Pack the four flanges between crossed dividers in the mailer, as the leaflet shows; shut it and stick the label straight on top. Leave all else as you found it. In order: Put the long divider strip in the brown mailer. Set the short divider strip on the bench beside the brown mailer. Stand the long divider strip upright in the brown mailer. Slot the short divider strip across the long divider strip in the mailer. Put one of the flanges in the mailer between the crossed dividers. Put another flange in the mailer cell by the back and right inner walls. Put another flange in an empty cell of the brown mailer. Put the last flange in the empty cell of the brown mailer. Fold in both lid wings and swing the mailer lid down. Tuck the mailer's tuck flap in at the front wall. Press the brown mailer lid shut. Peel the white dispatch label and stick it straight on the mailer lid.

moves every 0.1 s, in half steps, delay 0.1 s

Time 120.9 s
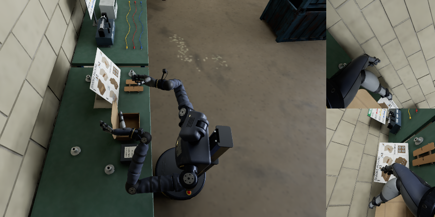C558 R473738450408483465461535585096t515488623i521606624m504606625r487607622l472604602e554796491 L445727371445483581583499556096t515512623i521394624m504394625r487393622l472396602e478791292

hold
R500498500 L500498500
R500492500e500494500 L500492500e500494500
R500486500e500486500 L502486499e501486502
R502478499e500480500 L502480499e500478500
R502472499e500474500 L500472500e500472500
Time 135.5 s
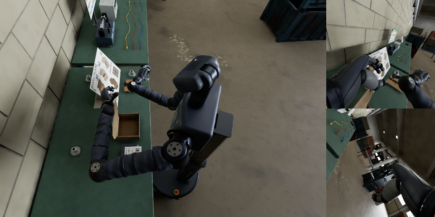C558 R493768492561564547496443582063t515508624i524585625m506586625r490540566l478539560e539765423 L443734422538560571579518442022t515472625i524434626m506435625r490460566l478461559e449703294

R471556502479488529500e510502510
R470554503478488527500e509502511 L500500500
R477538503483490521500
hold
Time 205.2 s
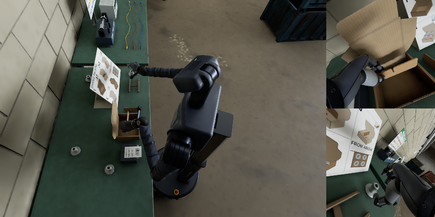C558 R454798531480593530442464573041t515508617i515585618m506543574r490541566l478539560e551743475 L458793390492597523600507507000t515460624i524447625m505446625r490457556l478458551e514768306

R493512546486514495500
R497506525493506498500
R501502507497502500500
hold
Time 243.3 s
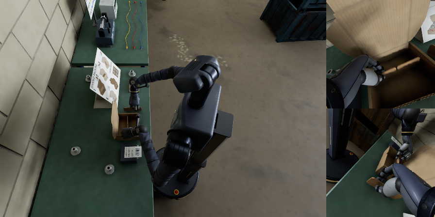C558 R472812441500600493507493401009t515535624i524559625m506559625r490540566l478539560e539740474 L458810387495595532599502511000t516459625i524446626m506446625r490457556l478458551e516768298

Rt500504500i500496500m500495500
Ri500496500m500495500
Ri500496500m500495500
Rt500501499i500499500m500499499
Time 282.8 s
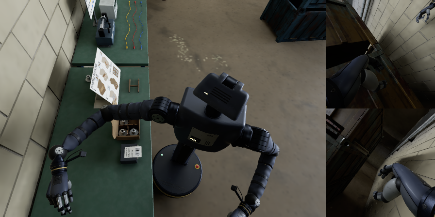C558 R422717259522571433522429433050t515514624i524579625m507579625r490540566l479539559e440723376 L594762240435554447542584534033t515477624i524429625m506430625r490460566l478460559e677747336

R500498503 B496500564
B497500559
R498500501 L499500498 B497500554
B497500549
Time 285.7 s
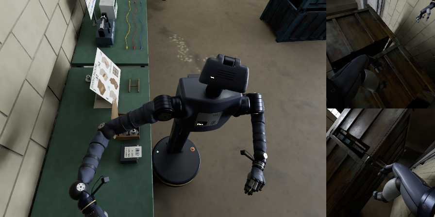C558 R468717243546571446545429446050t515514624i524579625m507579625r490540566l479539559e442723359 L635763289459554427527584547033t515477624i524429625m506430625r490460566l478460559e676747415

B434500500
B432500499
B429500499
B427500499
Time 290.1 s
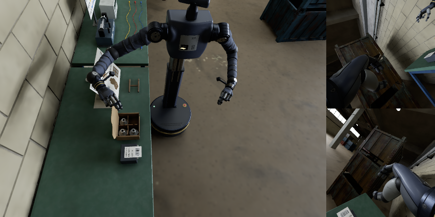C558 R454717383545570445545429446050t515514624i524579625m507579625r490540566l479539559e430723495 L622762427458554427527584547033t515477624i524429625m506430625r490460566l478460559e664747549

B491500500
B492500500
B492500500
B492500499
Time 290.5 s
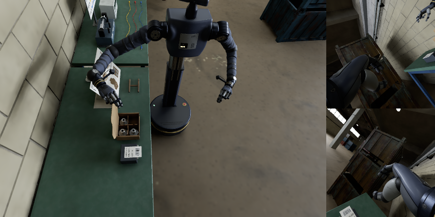C558 R454717388545570445545429446050t515514624i524579625m507579625r490540566l479539559e430723500 L621762431458554427527584547033t515477624i524429625m506430625r490460566l478460559e663747554

B494500499
B495500500
B495500500
B496500500
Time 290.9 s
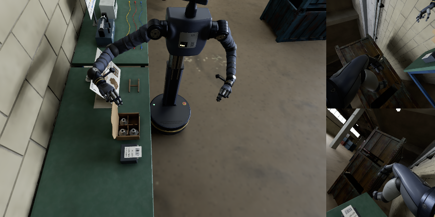C558 R453717390545570445545429446050t515514624i524579625m507579625r490540566l479539559e429723502 L621762434458554427527584547033t515477624i524429625m506430625r490460566l478460559e663747555

B497500500
hold
hold
hold
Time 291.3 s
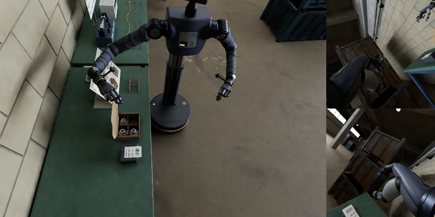C558 R453717391545570445545429446050t515514624i524579625m507579625r490540566l479539559e429723503 L621762435458554427527584547033t515477624i524429625m506430625r490460566l478460559e663747557

hold
hold
hold
hold
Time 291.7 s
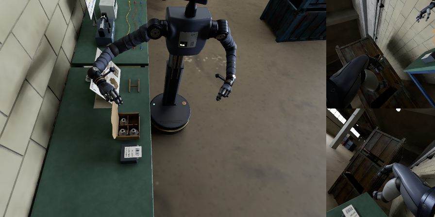C558 R453717391545571445545429446050t515514624i524579625m507579625r490540566l479539559e429723503 L621762435458554427527584547033t515477624i524429625m506430625r490460566l478460559e663747557

hold
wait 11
B500500498
B500500494
B500500492
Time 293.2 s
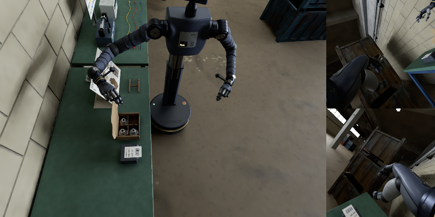C558 R453717391545571445545429446050t515514624i524579625m507579625r490540566l479539559e429723504 L621762435458554427527584547033t515477624i524429625m506430625r490460566l478460559e663747557

B500500494
hold
hold
hold
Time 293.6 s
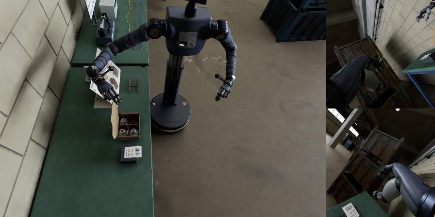C558 R451717393544570444544429445050t515514624i524579625m507579625r490540566l479539559e429723506 L619762434457554428528584546033t515477624i524429625m506430625r490460566l478460559e663747555

hold
hold
hold
hold
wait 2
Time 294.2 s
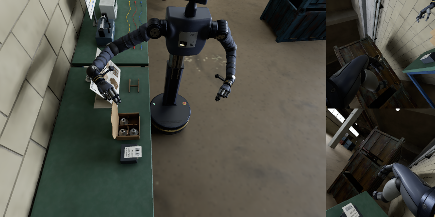C558 R451717393544570444544429445050t515514624i524579625m507579625r490540566l479539559e429723506 L619762434457554428528584547033t515477624i524429625m506430625r490460566l478460559e663747555

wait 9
B502500499
B512500496
B528500490
B541499485
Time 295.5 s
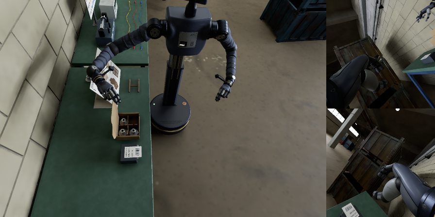C558 R450717393544570444544429445050t515514624i524579625m507579625r490540566l479539559e429723504 L619762433456554428528584546033t515477624i524429625m506430625r490460566l478460559e664747553

B547499483
B545499485
B536500489
B519500494
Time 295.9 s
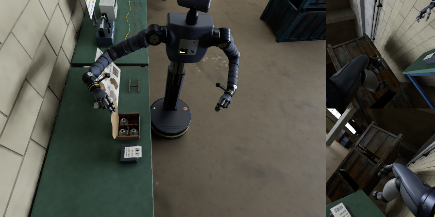C558 R445718377541571443541429442050t515514624i524579625m507579625r490540566l479539559e428723492 L615763409453555431530584545033t515477624i524429625m506430625r490460566l478460559e665747530

B505500494
B499500486
B499500474
R496502498 L498500497 B500500462
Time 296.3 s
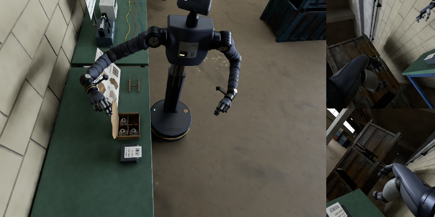C558 R441717377540570441540429442050t515514624i524579625m507579625r490540566l479539559e427723490 L612762405451554432532584544033t515477624i524429625m506430625r490460566l478460559e665747522

B500500452
B500500442
R498498504 L498498501 B500500434
B500500428
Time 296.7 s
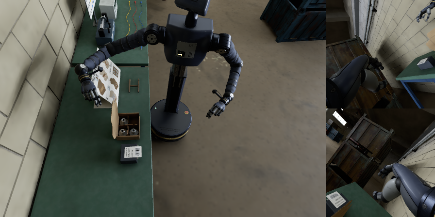C558 R420718396530571436530429436050t515514624i524579625m507579625r490540566l479539559e425723515 L593763396441555440538584539033t515477624i524429625m506430625r490460566l478460559e664747501

R501498507 L499498506 B500500424
B500500422
R500502497 B500500421
B500500423
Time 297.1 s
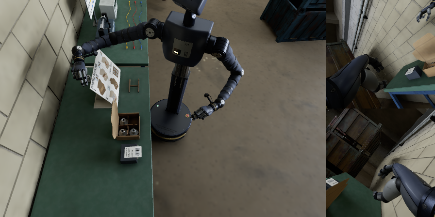C558 R396717432515570431515429431050t515514624i524579625m507579625r490540566l479539559e428723546 L565762392429554455546584529033t515477624i524429625m506430625r490460566l478460559e658747478

L500500500 B500500427
B500500432
B500500439
B500500448
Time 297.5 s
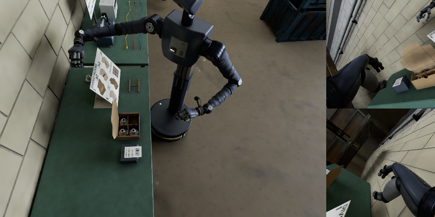C558 R382717468500570429500429430050t515514624i524579625m507579625r490540566l479539559e437723572 L539762394421554471551584518033t515477624i524429625m506430625r490460566l478460559e648747458

R502500496 L503500498 B500500459
B500500470
R500498497 B500500482
R500498497 L503500500
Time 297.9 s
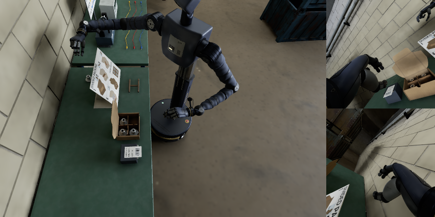C558 R378717488492570430492429430050t515514624i524579625m507579625r490540566l479539559e443723583 L525762396418554480553584513033t515477624i524429625m506430625r490460566l478460559e642747449

R502500496
R502500496
hold
hold
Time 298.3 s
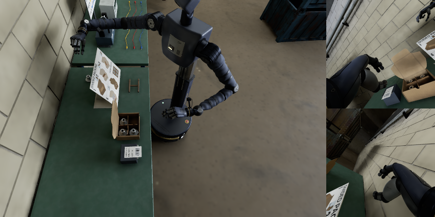C558 R378717488491570430491429430050t515514624i524579625m507579625r490540566l479539559e443723583 L525762396418554481553584512033t515477624i524429625m506430625r490460566l478460559e642747449

L500500500
hold
hold
R493508511504496505500
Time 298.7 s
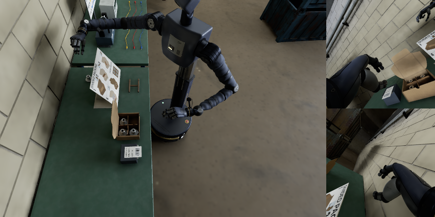C558 R378717488491570430491429430050t515514624i524579625m507579625r490540566l479539559e443723583 L525762396418554481553584512033t515477624i524429625m506430625r490460566l478460559e642747449

R486520524509494508500
R474534541515490513500
R465546553521486517500
R462550558523484520500
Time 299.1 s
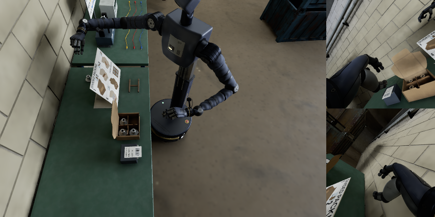C558 R374723495490575435501435424050t515514624i524579625m507579625r490540566l479539559e441720582 L525762396418554481553584512033t515477624i524429625m506430625r490460566l478460559e642747449

R462550558523484520500
R460552559523482520500
R461552561524482521500
R461552561524484521500
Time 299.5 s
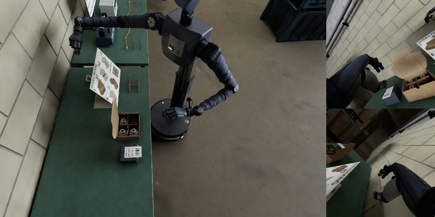C558 R365734508485583447520450416050t515514624i524579625m507579625r490540566l479539559e437716578 L525762396418554481553584512033t515477624i524429625m506430625r490460566l478460559e642747449

R463548557523486520500
R472538545518488516500
R481526530511490511500
R491514515507496505500
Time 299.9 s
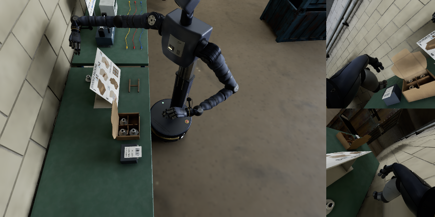C558 R358744519478588457534465413050t515514624i524579625m507579625r490540566l479539559e433713572 L525762396418554481553584512033t515477624i524429625m506430625r490460566l478460559e642747449

R498504504504500502500
R500500500
hold
hold
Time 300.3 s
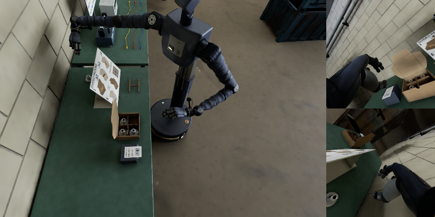C558 R357745521478588459535468412050t515514624i524579625m507579625r490540566l479539559e432713572 L525762396418554481553584512033t515477624i524429625m506430625r490460566l478460559e642747449

hold
R500506500 L500506500
R500514500e499520496 L500516500e500516500
R502526499e500532497 L500526500e502528499
R502536499e500540500 L500536500e502538499
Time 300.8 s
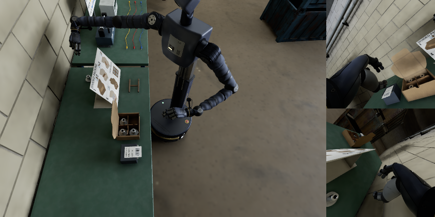C558 R357747521478588459535468412050t515514624i524579625m507579625r490540566l479539559e432716571 L525765396418554481553584512033t515477624i524429625m506430625r490460566l478460559e642750450

R500544500e500540500 L500544500e498542501
R500552500e500544497 L500552500e497546505
R500546500e500542497 L500546500e497544502
R500540500e499540498 L500540500e500540500
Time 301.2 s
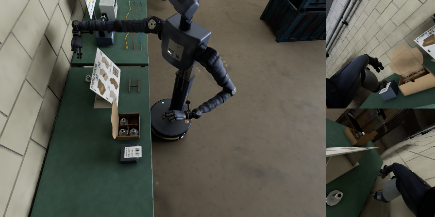C558 R357756521478588459535468412050t515514624i524579625m507579625r490540566l479539559e432723571 L525773396418554481553584512033t515477624i524429625m506430625r490460566l478460559e642757450

R500538500e500538500 L502540499e502540499
R500542500e500540500 L502542499e500540500
R501540502e500540500 L500540500e500540500
R500536500e500538500 L500536500e502538499
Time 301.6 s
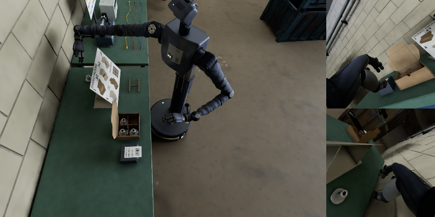C558 R357766521478588459535468412050t515514624i524579625m507579625r490540566l479539559e433734571 L525783396418554481553584512033t515477624i524429625m506430625r490460566l478460559e642768450

R500538500e500540500 L500540500e500540500
R500540500e500540500 L500540500e500540500
R502538499e500540500 L500538500e502540499
R500538500e500540500 L500538500e502540499
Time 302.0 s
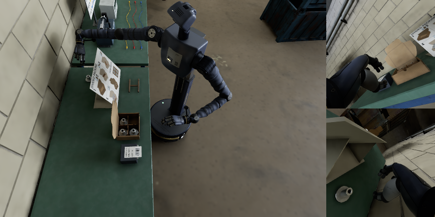C558 R357774521478588459535468412050t515514624i524579625m507579625r490540566l479539559e432743571 L525792396418554481553584512033t515477624i524429625m506430625r490460566l478460559e642776450

R500540500e500540500 L502542499e500540500
R500542500e500540500 L500542500e500540500
R500540500e500540500 L500538500e500540500
R500540500e500540500 L500538500e500540500
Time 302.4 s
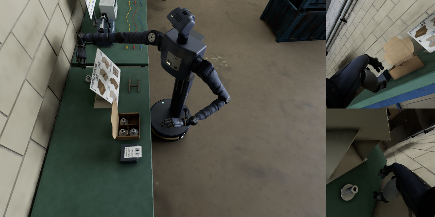C558 R357783521478588459535468412050t515514624i524579625m507579625r490540566l479539559e432751571 L525801396418554481553584512033t515477624i524429625m506430625r490460566l478460559e642785450

R500538500e500540500 L501540502e502540499
R501540502e500542500 L501542502e502542499
R501538502e500542500 L500540500e502542499
R500534500e498538501 L500534500e503538498
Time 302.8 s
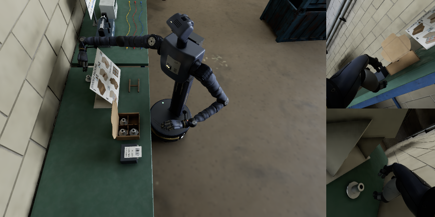C558 R357792521478588459535468412050t515514624i524579625m507579625r490540566l479539559e432760571 L525809397418554481553584512033t515477624i524429625m506430625r490460566l478460559e642794450

R502526499e498532501 L500524500e503530495
R502512499e498518501 L502512499e503518498
hold
R500500500
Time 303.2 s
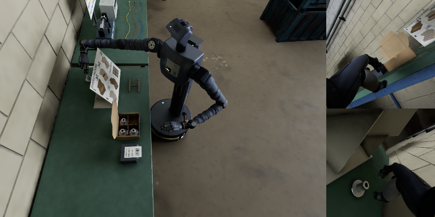C558 R357796521478588459535468412050t515514624i524579625m507579625r490540566l479539559e432764572 L525813396418554481553584513033t515477624i524429625m506430625r490460566l478460559e643798449

hold
hold
R500502500
R503508498501498502500
R506520495504498502500
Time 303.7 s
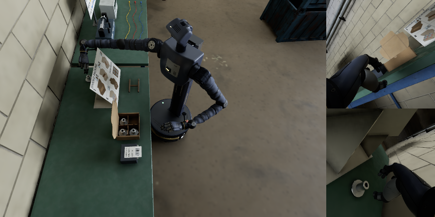C558 R357796521478588459535468412050t515514624i524579625m507579625r490540566l479539559e432764572 L525814396418554481553584512033t515477624i524429625m506430625r490460566l478460559e642798450

R508534491505498503500
R509546488505498503500
R505550491
R502550496501500502500
